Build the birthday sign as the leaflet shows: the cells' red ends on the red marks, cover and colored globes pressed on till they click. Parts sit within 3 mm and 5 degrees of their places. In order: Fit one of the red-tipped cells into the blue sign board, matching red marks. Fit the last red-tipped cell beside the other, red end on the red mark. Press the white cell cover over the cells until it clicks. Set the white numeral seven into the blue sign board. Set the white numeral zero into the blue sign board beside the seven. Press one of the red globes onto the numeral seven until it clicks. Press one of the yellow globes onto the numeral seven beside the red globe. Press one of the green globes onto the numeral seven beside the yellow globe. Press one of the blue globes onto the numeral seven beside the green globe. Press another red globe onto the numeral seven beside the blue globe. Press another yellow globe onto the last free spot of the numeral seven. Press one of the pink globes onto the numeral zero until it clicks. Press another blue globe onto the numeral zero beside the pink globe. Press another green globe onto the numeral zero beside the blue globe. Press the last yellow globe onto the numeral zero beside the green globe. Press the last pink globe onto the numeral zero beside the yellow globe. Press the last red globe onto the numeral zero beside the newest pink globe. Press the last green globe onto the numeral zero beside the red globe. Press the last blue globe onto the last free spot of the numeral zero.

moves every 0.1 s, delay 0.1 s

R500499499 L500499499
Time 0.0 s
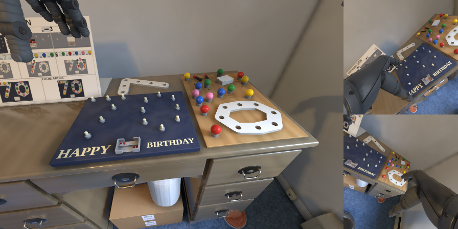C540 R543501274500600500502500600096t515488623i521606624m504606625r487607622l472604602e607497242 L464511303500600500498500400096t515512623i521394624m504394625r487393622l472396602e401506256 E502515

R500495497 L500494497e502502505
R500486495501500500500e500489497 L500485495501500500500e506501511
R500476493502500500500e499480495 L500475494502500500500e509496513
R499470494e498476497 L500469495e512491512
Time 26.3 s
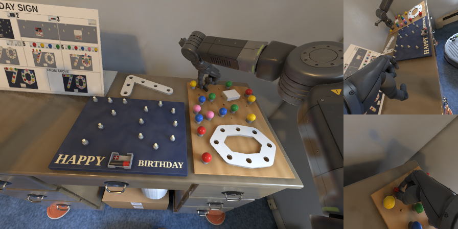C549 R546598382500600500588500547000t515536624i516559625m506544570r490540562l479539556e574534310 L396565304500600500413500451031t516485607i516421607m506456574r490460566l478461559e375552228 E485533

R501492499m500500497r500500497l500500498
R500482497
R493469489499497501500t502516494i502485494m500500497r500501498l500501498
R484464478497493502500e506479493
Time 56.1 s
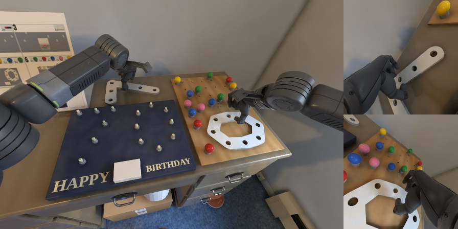C549 R567596339500600500490500600031t515515607i516579607m506544574r490540566l478539559e633547267 L462600376483598502485500401031t516485607i516421607m506456574r490460566l478461559e431556280 E485533

L497509499e501502500
L499506498
hold
hold
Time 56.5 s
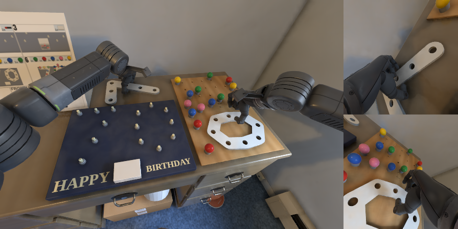C549 R567596339500600500490500600031t515515607i516579607m506544574r490540566l478539559e633547267 L462603376483598503485500401031t516485607i516421607m506456574r490460566l478461559e430558280 E485533

L499500499
hold
hold
Lt501495499i501505500
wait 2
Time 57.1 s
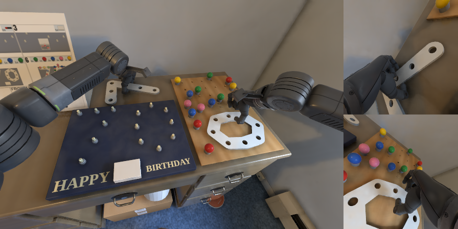C549 R567597339500600500490500600031t515515607i516579607m506544574r490540566l478539559e633547267 L461604376483598503485500401027t516482607i516424607m506456574r490460566l478461559e430558280 E485533

Lt500496500i500504501
Lt500499500i500502500
Lt500493498i501508498m500500497r500500498l501500498
Lt501487496i502513495r500500497
Lt501486496i502514495m500500497r500500497l501499497
Lt501485496i502515495m500500497r500500497
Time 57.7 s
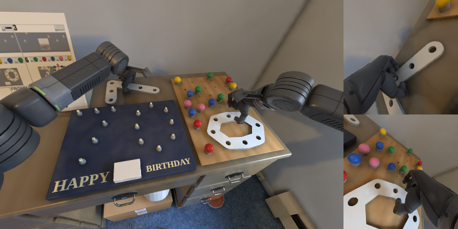C549 R567596339500600500490500600031t515515607i516579607m506544574r490540566l478539559e633547267 L462604376483598503485500401023t516479606i517427607m506456572r490460564l479461558e430558280 E485533

Lt501484496m500500497r500500497l501500498
Lt501484495m500500497r500500497l500500498
Li503516494m500500497r500500497l500500498
L499497499
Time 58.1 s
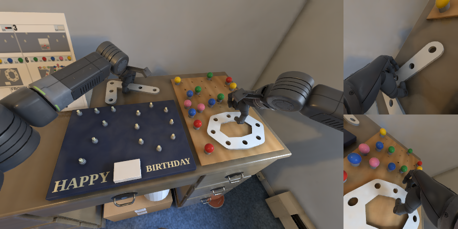C549 R567596339500600500490500600031t515515607i516579607m506544574r490540566l478539559e633547267 L462604376483598502485500401023t516479607i517427607m506456568r490460560l479460555e430558280 E485533

L499492498m500500497r500499497l500499498
L500483498t501486495i502514495m500500497l500499498
L500471497t501491497i501509497l500499498
L502463490500505500500t501493498i501507498m500499498r500499499
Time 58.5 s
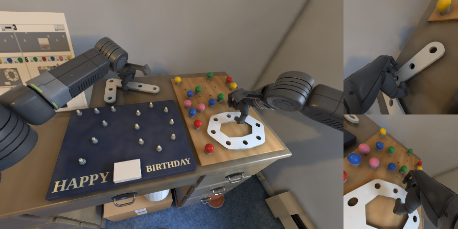C549 R567596339500600500490500600031t515515607i516579607m506544574r490540566l478539559e633547267 L462600376483598502485500401023t517479607i517427607m506456564r490459557l478459552e430556280 E485533

L505461476500513500500l500499499
L507470463500521500500t500493498r499499499
L509484454500526500500t500491498i501509498r499499499e459501483
L510496450499529500500t500490497i501510497e461507480
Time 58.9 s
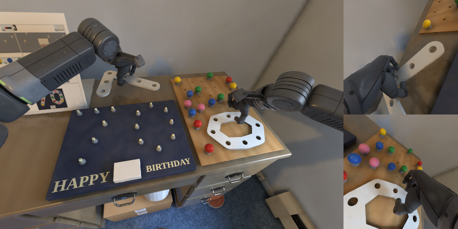C549 R567596339500600500490500600031t515515607i516579607m506544574r490540566l478539559e633547267 L464587366483598507465500406023t517479607i517427607m506455563r490458556l478458551e421552277 E485533

L509500450499530499500t500488496i501512496r500499500e466510481
L505499452499530499500t501486495i502513495e470511481
L499499456499530499500t501485495i502515494e473510481
L495500459499530500500t501484495
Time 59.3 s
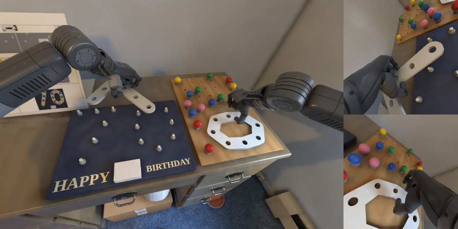C549 R567597339500600500490500600031t515515607i516579607m506544574r490540566l478539559e633548267 L468587347487598513431500428023t517479607i517427607m506455563r490457556l478458551e406555269 E485533

L494500460499530500500
L491500461499530500500
L486499464499530499500
L481499467499530499500
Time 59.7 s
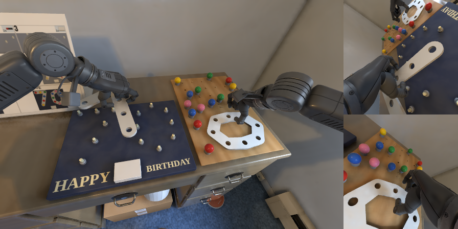C549 R567597340500600500490500600031t515515607i516579607m506544574r490540566l478539559e633548267 L465587332493598517408499462023t517479607i517427607m506455563r490457556l478458551e397559262 E485533

L478500470499530499500
L478501473499528500500
L480504476499525500500
L485507482499519500500e494504493
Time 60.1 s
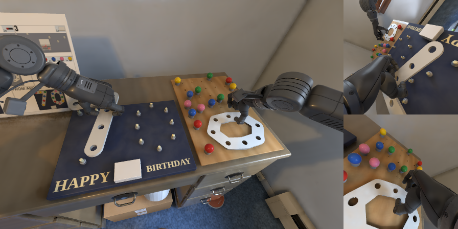C549 R567597340500600500490500600031t515515607i516579607m506544574r490540566l478539559e634548268 L458587320500598518400500501023t517479607i517427607m506455563r490457556l478458551e392562256 E485533

L491512490499511500500e497504495
L496512496
L499507498500501500500
hold
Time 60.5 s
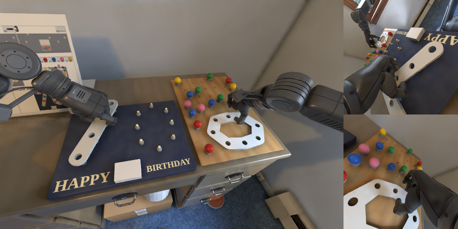C548 R567597340500600500490500600031t515515607i516579607m506544574r490540566l478539559e634548268 L455592317502599517401500514023t517479607i517427607m506455563r490457556l478458551e390564254 E485533

hold
L499499499
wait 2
L500504500500501500500
L500509500500502501500
L500512500
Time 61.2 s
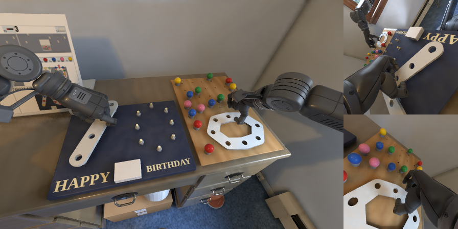C548 R567597340500600500490500600031t515515607i516579607m506544574r490540566l478539559e634548268 L454593317502598517401500515023t517479607i517427607m506455563r490457556l478458551e390565254 E485533

L499512499
L499511499
L499508499t500488496i502512496
L500504499t500493498i501507498m500500499r500499499
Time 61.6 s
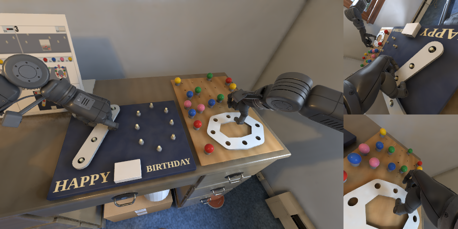C548 R567597340500600500490500600031t515515607i516579607m506544574r490540566l478539559e634548268 L454598317502599517401499516023t517479607i517427607m506455563r490457556l478458551e391567253 E485533

hold
Lt500492498i501508498
L499500499t500493498i501507499
hold
Lt500491497i501509497m500500501
Lt501489497i502510497
R499500499 Lt501487496i502512496
R499502499 Lt501485495i502514495
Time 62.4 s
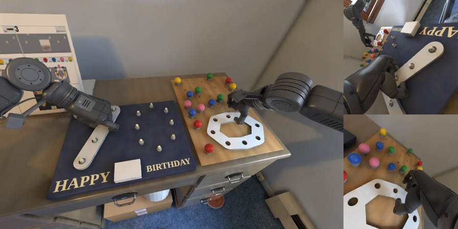C548 R567597340500600500490500600031t515515607i516579607m506544574r490540566l478539559e633548268 L454599317502599517401499516023t517479607i517427607m506455563r490456555l478458551e391568253 E485533

R499505499 Lt501484494i503515494
R499508499 Lt501484495
R499510498
R500511498
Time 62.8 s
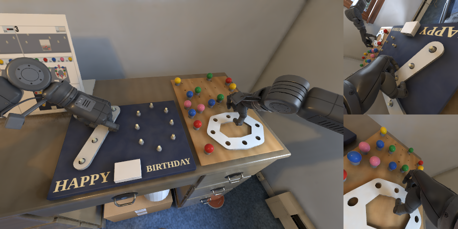C548 R567599340500600500490500600031t515515607i516579607m506544574r490540566l478539559e633548268 L454599317502599517401499516023t517479607i517427607m506455563r490456555l478458551e391568253 E485533

R500508499
hold
hold
Rt501502499i500497500 Lt500488496i501512496
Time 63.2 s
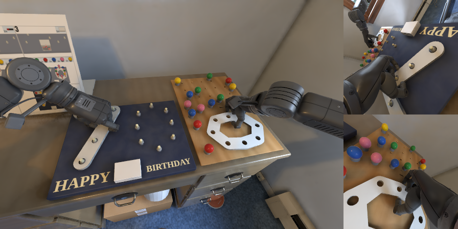C548 R567603340499600500490500600031t515515607i516579607m506544574r490540566l478539559e633549268 L454599318502599517401499516023t517479607i518427607m506455563r490456555l478458551e391568253 E485533

Rt501505499i500495500 Lt500496499i500504499
Lt500501500i500499500
Rt501505500i501495500
Rt500499500i501495500 Lt500502500i500498500
Rt500502499i500497499 Lt499503500i500497501
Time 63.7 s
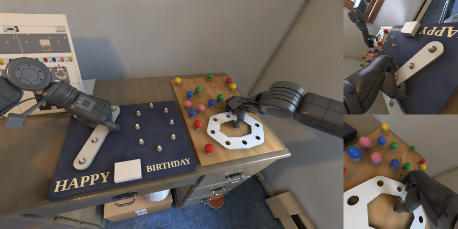C548 R567603340500600500490500600024t516520607i517574607m506544574r490540566l478539559e633549268 L454599317502599517401499516025t517480607i517426607m506455563r490456555l478458551e391568253 E485533

Rt500511497i501490496m500500498r500501498l500501498 Lt497505501i499495502m500500502r500501501l500501501
Rt502519494i503484493m500500497r500500497l501501497 Lt499504502i499494503m500501505r500503503l500500503
Rt501514497i502488496m500500497 L500500499t500502501i498493503m500502507r500502506l500501503
Rt501509498i501492498m500500497r500500497l501501498 Lm500501507r500501504l501502506
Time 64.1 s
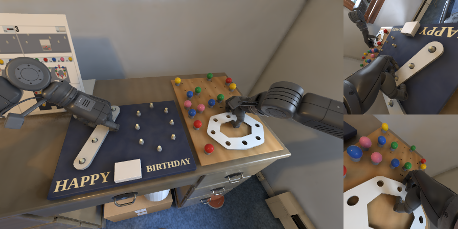C548 R567603340500600500490500600023t516521606i517573607m506544572r490540564l479540557e633549268 L454599317502599517401499516031t515485608i517423608m506456567r490459558l478458553e391568253 E485533

Rm500500497r500500497l500500498 Li498494503m500500506r500501506l501501503
Rm500500497l500500498 Lr500501505l500500503
Rm500500497r500500497l500500498 Li499494503l500500502
Lr500500502
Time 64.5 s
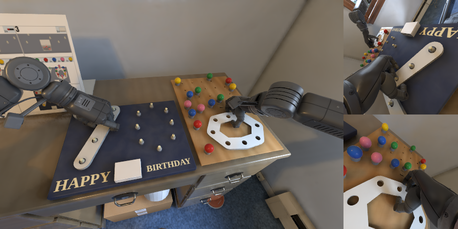C548 R567603340500600500490500600023t516521606i517573607m506544568r491540561l479540554e633549268 L454599317502599517401499516031t516485608i516421609m506457574r490460565l478460557e391568253 E485533

Rm500500497r499501497l500501498 L500500499
R499495499 L500493498l501501501
R499489499m500500497l500501498 L500482498
R498477499501499500500m500501498r500501499 L500465497i500499499
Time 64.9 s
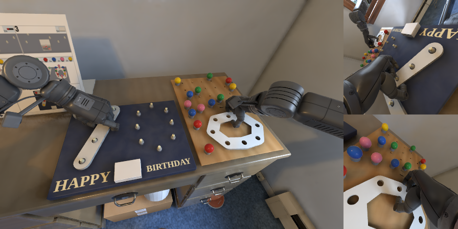C549 R567602340500600500490500600023t517521607i517573607m506544565r490541557l478541552e633549268 L454597317502599517401499516034t516485608i515417611m506456574r490460566l479461559e391568253 E485533

R494468498500497500500l500501499 L500451494i501504498e499476505
R480464495500490499500t500510497i501491497r500501499 L499440492e500470506
R465469492500482499500t501512496i502489496r500501499 L495437491500498500500e499468504
R452480489500475500500t501514496i502487495r500501499e487484522 L482444484499492499500
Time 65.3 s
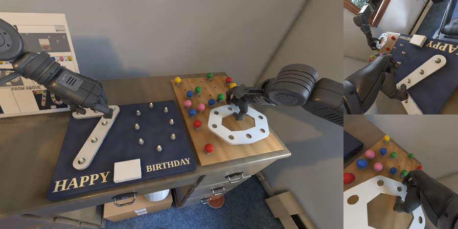C549 R562590339500600500481500598023t517521607i517573607m506545563r490542556l478542551e633547269 L454577315502598517401499516032t516485608i516420609m506456574r490460566l479461559e390559255 E485533

R446491488500472500500t501516495i503485494 L467457476497484499500i500501500
R443497487500471500500t501518494i503483493 L454476468496478498500
R443499487500471500500t501521493i503481492 L447491464495475498500
R443499488500471501500 L443499463494473498500
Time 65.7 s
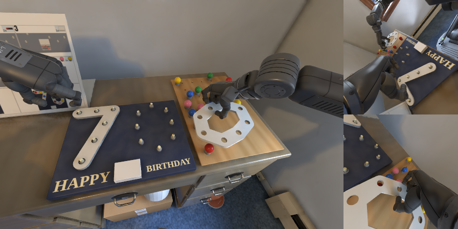C549 R541587334501600500446500584023t517521607i517573607m506545563r490543556l478542551e627541278 L440563305500599514400501493032t516485608i516421609m506456574r490460566l479461559e383551245 E485533

R444499489500471501500t502523491i504479491 L443499463494473498500
R445499488499470501500e467491532 L443499463494472498500e480497433
R445499488500471500500e464491531 L445499464495473498500e486495435
R445499488500471500500e460494531 L449499466495475499500e492495441
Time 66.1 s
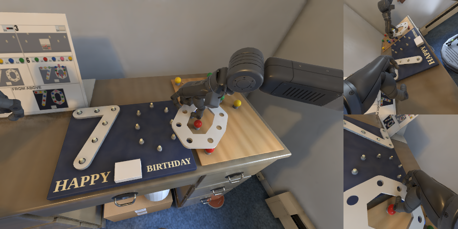C549 R518587329500600500416500555023t517521607i518573608m506545563r490543556l478542551e616538291 L418563290499600506410502456032t516485608i516421609m506456574r490460566l479461559e373552219 E485533

R445499488500471501500e457498530 L456501471496479499500
R445498489500471501500 L469503479497485499500
R447500489500472500500 L481505487498490500500
R452502490500474500500 L492504494
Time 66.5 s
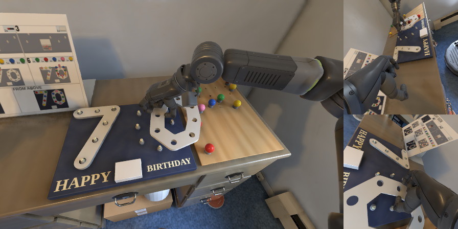C548 R496587325500600500402500517023t517521607i518573608m506545563r490543556l478542551e598536303 L402564279500600501425501433032t516485608i516421609m506456574r490460566l479461559e371550198 E485533

R460505491500478501500
R476509494500486501500 L501499499500500500500
R490511496
R499509498
